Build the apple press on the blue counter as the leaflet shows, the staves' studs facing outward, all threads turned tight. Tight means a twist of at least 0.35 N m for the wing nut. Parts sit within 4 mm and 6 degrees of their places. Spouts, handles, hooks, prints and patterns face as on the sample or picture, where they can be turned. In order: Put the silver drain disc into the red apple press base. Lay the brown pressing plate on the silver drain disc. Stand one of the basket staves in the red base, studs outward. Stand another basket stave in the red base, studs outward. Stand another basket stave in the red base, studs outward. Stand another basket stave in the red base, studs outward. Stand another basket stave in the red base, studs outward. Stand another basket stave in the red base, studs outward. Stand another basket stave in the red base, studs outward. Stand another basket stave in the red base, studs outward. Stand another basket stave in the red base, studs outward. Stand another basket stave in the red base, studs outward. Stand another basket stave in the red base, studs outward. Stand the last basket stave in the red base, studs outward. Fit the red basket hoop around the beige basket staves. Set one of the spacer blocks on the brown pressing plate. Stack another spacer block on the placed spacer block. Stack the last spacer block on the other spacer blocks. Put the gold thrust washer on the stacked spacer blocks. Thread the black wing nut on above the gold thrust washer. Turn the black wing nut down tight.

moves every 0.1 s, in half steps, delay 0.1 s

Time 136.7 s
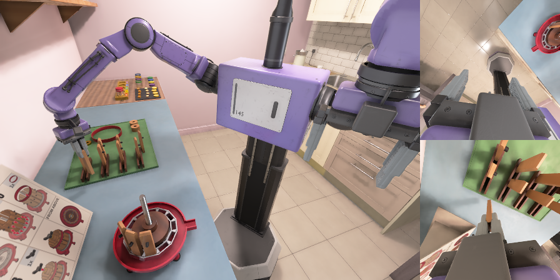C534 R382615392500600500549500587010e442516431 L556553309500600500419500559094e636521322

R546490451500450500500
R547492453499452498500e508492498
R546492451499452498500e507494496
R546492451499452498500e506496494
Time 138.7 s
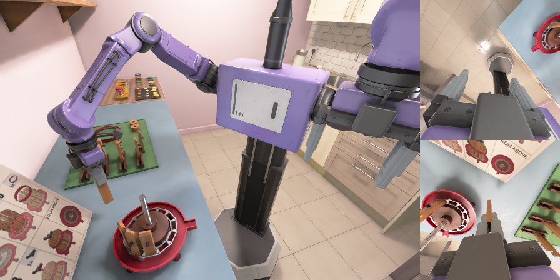C534 R421609351500600501419500559010e449514419 L556553309500600500419500559094e636521322

R546492451500452500500
R546492451500452500500
R544492452500452500500
R544494452499452498500
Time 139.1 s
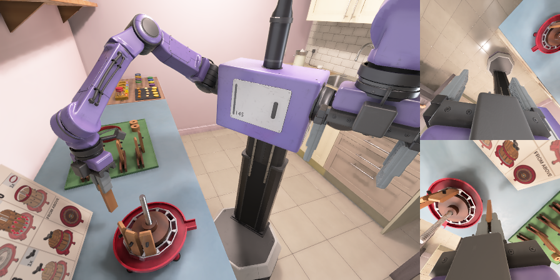C534 R427607344500600500407500537010e450515415 L556553309500600500419500559094e636521322

R544494452499452498500
R546496451500450500500e505518472
R546498451498450501500
R544506452498450501500
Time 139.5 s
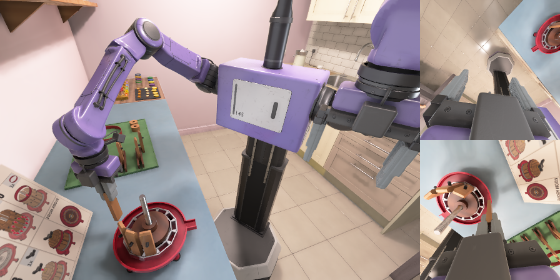C534 R436606335500600500400500506010e451518409 L556553309500600500419500559094e636521322

R540516457498454501500
R529528470500462500500
R518534483500474500500
R505528493500486500500
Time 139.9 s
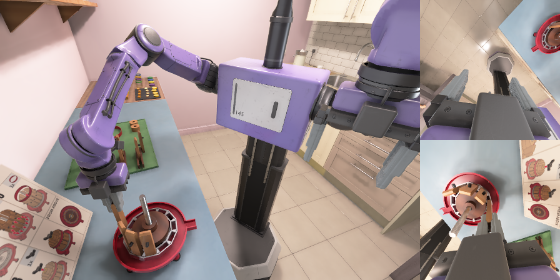C534 R442609329500600500401500483010e453521405 L557553309500600500419500559094e636521322

R502516499
R500504500
hold
hold
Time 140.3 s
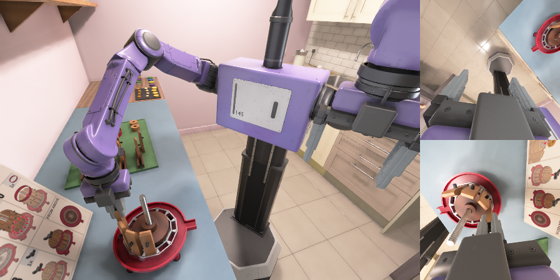C534 R442612328500600500403500477010e452523404 L556553309500600500419500559094e636521322

R500506500500498500500
R497512499
R497518499
R497522499
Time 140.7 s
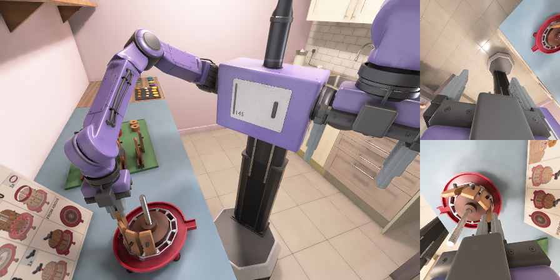C534 R442613327500600500403500476010e452524403 L557553309500600500419500559094e636521322

R500526500
R500528500
R500524500
R500520500
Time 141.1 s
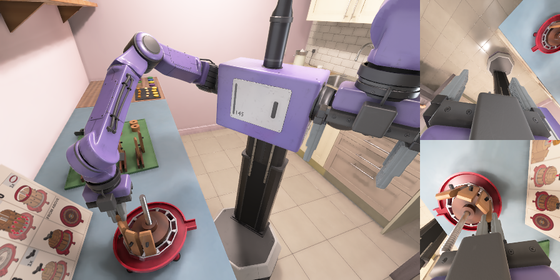C534 R442617327500600500403500476010e452526402 L556553309500600500419500559094e636521322

hold
hold
hold
R500502500499500498515
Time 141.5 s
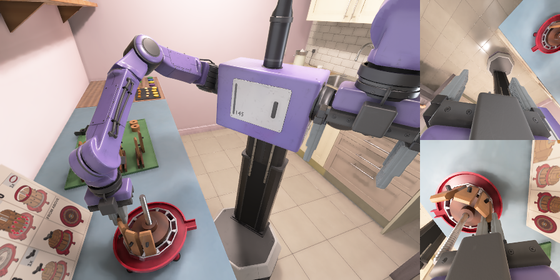C534 R442619327500600500403500476010e452527402 L556553309500600500419500559094e636521322

hold
hold
R500498500500500500500
hold
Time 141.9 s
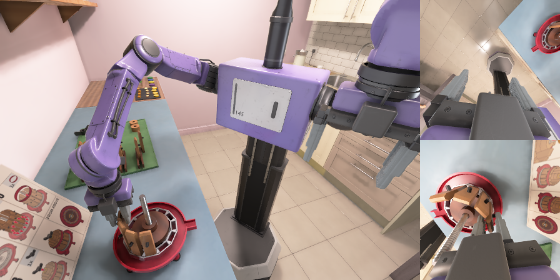C534 R442620327501600500403501476025e452527402 L556553309500600500419500559094e636521322

R501498502
hold
hold
hold
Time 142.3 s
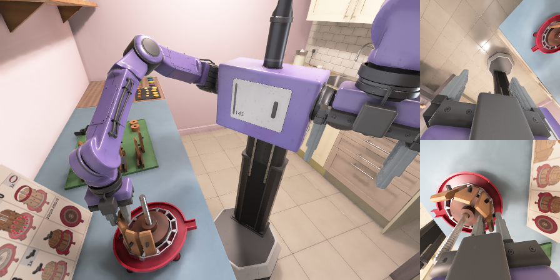C534 R442619328500600500403500476025e452527402 L557553309500600500419500559094e636521322

hold
R502472499
R503446501500502500500
R500428509500514500500e502464524
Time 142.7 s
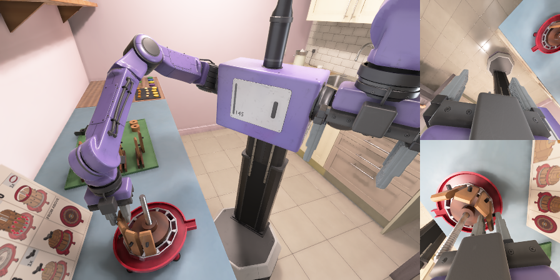C534 R442616327500600500403500476025e452525403 L556553309500600500419500559094e636521322

R497436523500528500500
R492454539500540500500
R487472551500546500500
R485486559502548499500
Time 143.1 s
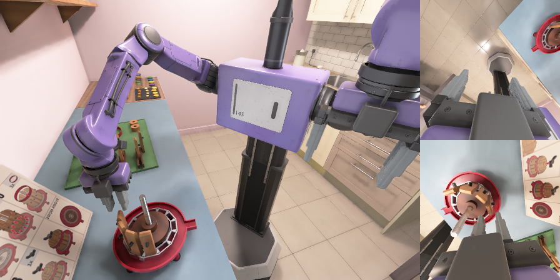C534 R442608331500600499400500491025e452520407 L557553309500600500419500559094e636521322

R486494561502548499515
R486498561502548499500
R486500561500548500500
R484500562500548500500
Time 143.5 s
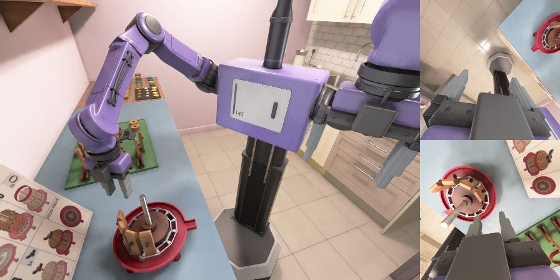C534 R439607342500600500403500522040e452512415 L556553309500600500419500559094e636521322

R484500562500548500500e499472542
R484502562502548499500
R484502562502548499500
R484502562502548499500
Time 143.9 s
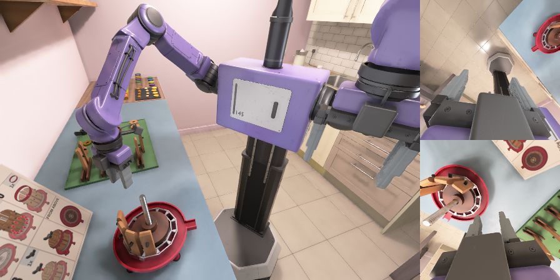C534 R437607351500600499411501545040e452509421 L556553309500600500419500559094e636521322

R486500561500548500500
R486500561500548500500
R486500561500548500500
R486502561500548500500
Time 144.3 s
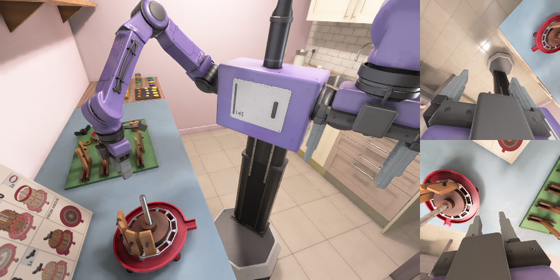C534 R434607363500600499429501571040e454503428 L557553309500600500419500559094e636521322

R484502562502548499500e513480532
R484502562502548499500e513480532
R484500562502548499500e513482532
R486500561501548502500e517480530
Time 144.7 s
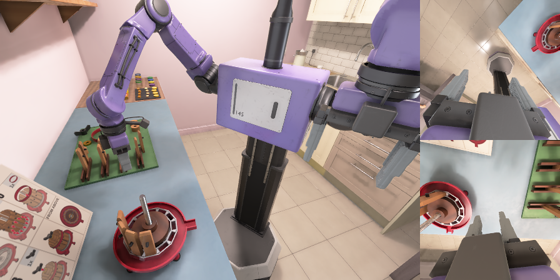C534 R432607371501600499448501586040e456500432 L556553309500600500419500559094e636521322

R486500561501548502500e517480527
R487502562501548502500
R487502562500548500500
R485502563500548500500
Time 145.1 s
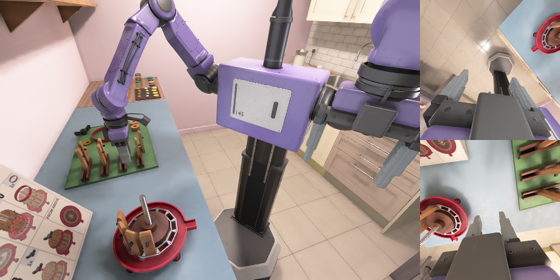C534 R429607383500600500477500597040e460496438 L557553309500600500419500559094e636521322

R484500562500548500500
R484500562502548499500
R486500561502548499500
R486502561502548499500
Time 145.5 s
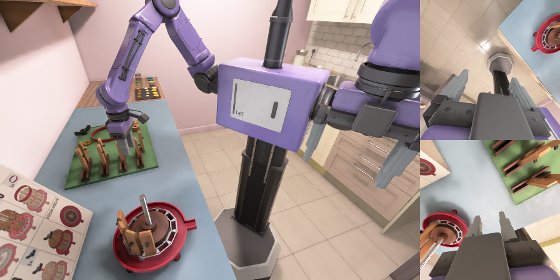C534 R426608393500600500505500600040e463494441 L556553309500600500419500559094e636521322

R486502561500548500500
R486502561500548500500
R484500562500548500500e514492517
R484500562501548502500e513492515
